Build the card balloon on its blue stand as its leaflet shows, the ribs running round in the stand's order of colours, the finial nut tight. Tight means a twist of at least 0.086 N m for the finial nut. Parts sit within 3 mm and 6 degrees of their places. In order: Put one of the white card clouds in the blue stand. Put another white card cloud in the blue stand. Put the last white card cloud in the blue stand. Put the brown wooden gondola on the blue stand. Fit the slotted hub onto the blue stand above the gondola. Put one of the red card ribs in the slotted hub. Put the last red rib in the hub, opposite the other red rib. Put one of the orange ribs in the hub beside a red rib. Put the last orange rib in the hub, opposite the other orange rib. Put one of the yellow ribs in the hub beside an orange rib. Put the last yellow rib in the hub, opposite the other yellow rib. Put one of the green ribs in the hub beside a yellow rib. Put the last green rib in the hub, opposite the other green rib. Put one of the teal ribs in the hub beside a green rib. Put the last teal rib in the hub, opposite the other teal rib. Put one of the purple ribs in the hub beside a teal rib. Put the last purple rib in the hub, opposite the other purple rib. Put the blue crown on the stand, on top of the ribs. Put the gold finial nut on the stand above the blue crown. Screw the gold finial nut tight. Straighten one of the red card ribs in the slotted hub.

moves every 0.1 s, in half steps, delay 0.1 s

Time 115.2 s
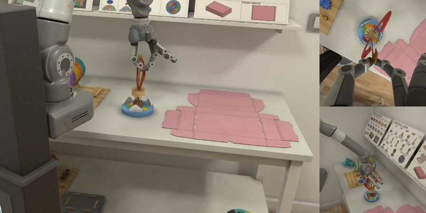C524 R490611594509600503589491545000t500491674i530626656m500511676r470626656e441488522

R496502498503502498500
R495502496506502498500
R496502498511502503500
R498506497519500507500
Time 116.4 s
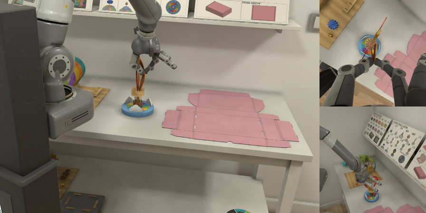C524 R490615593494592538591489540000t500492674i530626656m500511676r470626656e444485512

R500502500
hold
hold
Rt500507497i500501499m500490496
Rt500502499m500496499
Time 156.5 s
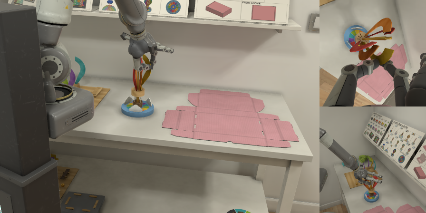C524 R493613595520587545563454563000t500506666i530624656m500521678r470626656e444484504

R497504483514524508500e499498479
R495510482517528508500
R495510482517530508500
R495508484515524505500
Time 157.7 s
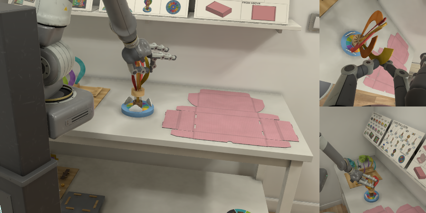C524 R492615589529580553582451529000t500506666i530624656m500521679r470626656e444483496

hold
R514494489
R527490476
R532488473498500504500
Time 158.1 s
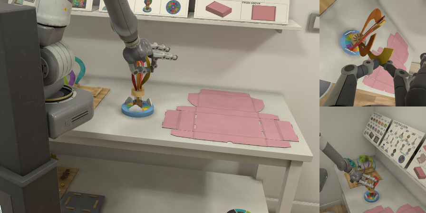C524 R494614588529580553582451529000t500506666i530624656m500521679r470626656e445483495

R528490477496500509500
R527490483491498520500
R530486484484496531500e526506496
R530484484484496534500
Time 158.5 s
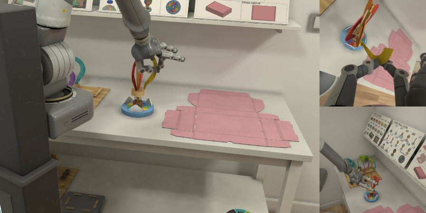C524 R500612583519585549587462532000t500506666i530624656m500521679r470626656e447484490

R528488485484498531500
R522490486487498525500
R515494490491498520500
R510496494494498513500
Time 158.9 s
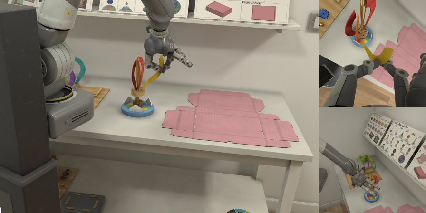C524 R505609580499591540592484537000t500506666i530624656m500521679r470626656e456486490

R507498496495500508500
R503498498498500504500
hold
hold
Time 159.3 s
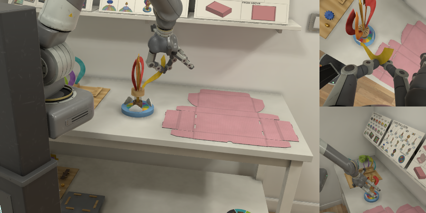C524 R506609579494592538592491538000t500506666i530624656m500521679r470626656e460488489

hold
Rt500496503m500493499
Rt500493505m500486495
Rt500490506
Rt500490506
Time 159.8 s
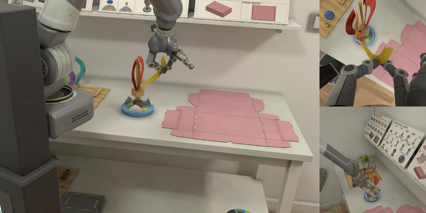C524 R506609579494592538592490538000t500504667i530624656m500521679r470626656e460488489

Rt500495503
Rt500503498m500490496
Rt500509495m500491497
hold
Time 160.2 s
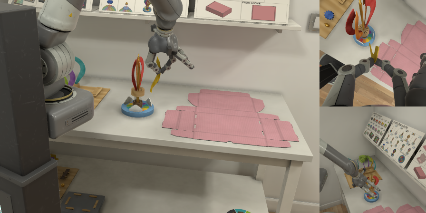C524 R506609579494592538592490538000t500494673i530624656m500513676r470626656e460488489

hold
Rt500505496m500487494
Rt500506495
Rt500508495
Rt500510494
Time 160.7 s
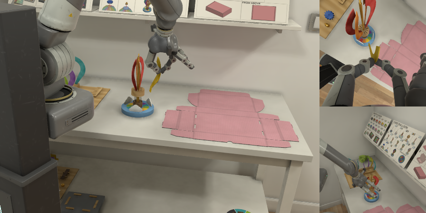C524 R506609579494592538592490538000t500494672i530624656m500513676r470626656e460488489

Rt500513494
Rt500515494
hold
hold
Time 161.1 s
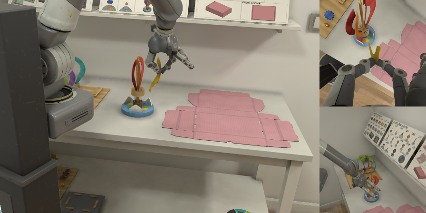C524 R506609579494592538592490538000t500496672i530624656m500515676r470626656e460488489

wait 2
Rt500494501m500493501
Rt500490502
Rt500488502
Rt500491501m500492499
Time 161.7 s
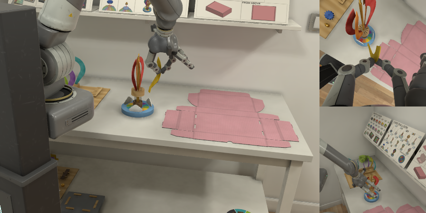C524 R506609579494592538592490538000t500492673i530624656m500514678r470626656e460488489

Rt500497501m500490498
Rt500505499m500493498
Rt500513497m500497497
Rt500516496m500502498
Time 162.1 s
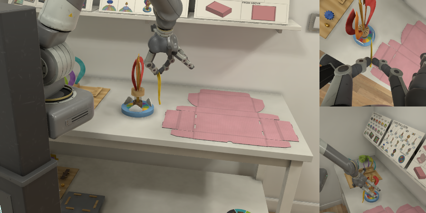C524 R506609579494592538592490538000t500485675i530624656m500506678r470626656e460488489

Rt500516496m500504499
Rt500516495m500500498
Rt500515494m500494496
Rt500511494m500487495
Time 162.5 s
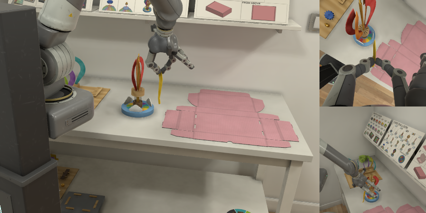C524 R506609579494592538592490538000t500495674i530624656m500516678r470626656e460488489

Rt500505495m500487496
Rt500500496m500486495
Rt500496496
Rt500495497m500488495
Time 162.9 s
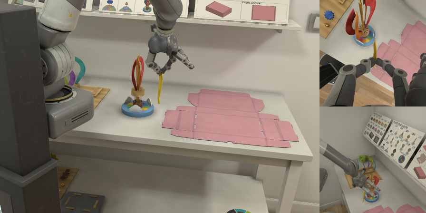C524 R506609579494592538592490538000t500495673i530624656m500515677r470626656e460488489

Rt500496498
Rt500501500m500490496
Rt500505501m500491496
hold
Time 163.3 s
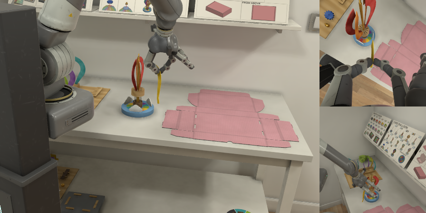C524 R506609579494592538592490538000t500488671i530624656m500509675r470626656e460488489

hold
Rm500490495
Rm500488494
hold
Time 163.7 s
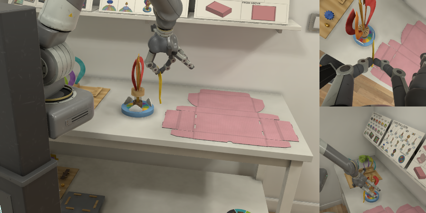C524 R506609579494592538592490538000t500490673i530624656m500510676r470626656e460488489

hold
R496500505508498505500
R494500509518494510500
R491500513528492515500
R489498516538488519500
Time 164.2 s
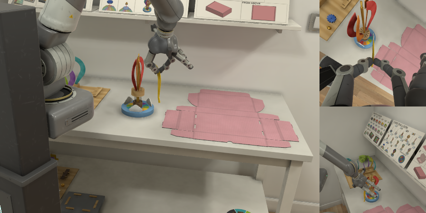C524 R505609580490589544592491539000t500490673i530624656m500510676r470626656e463489486

R485496521545486523500e591568412
R486496523549486528500e595584419
R486498523546488528500e595596426
R488500522539490525500
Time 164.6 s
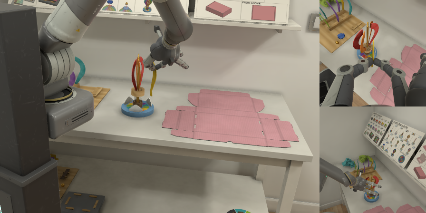C524 R502608585471569567589493545000t500490673i530624656m500510676r470626656e481503470

R489504516531490519500
R491508515523492514500
R490510514515496512500
R493514511509498506500
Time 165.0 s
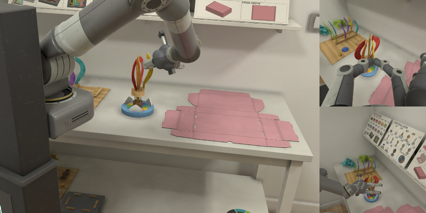C524 R499608589457546578586495551000t500490673i530624656m500510676r470626656e497522459

R495514508504500502500
R496510505
hold
hold
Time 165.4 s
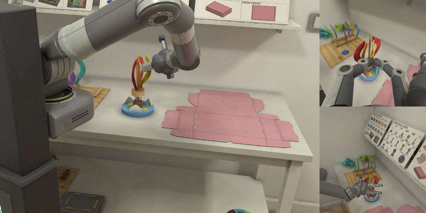C524 R498611591455542579586496551000t500490673i530624656m500510676r470626656e501528459

R500500500
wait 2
R500504500
R500506500
R500506500499500498500
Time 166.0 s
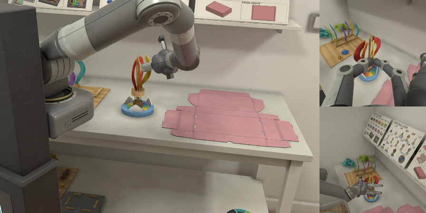C524 R498611591455542579586496551000t500490673i530624656m500510676r470626656e501528459

R500506500495500496500
R498502501487500491500
R499498503483500487500
R498498504479500485500
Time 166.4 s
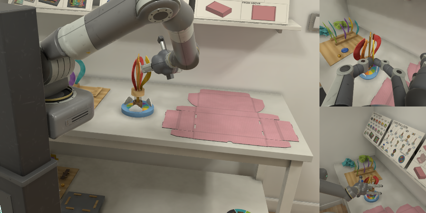C524 R498612591456547577586495551000t500490673i530624656m500510676r470626656e500525461

R497498502478500483500
R498496501478500483500
R497496502479500485500
R498498504479500485500
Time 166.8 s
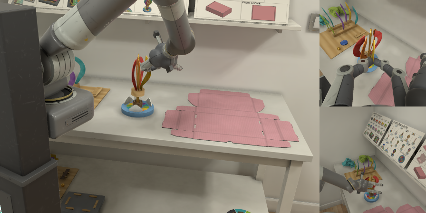C524 R498612591463563568585493552000t500489674i530624656m500510675r470626656e491510472

R499498503478500483500
R498498504478500483500
R497498502478500483500
R497498502478498483500
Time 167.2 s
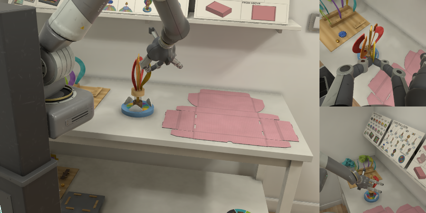C524 R498612592471577557584492553000t500489674i530624656m500509675r470626656e480499483

R498498504478500483500
R499498506478500483500
R498496504479500485500
R499494503486500490500
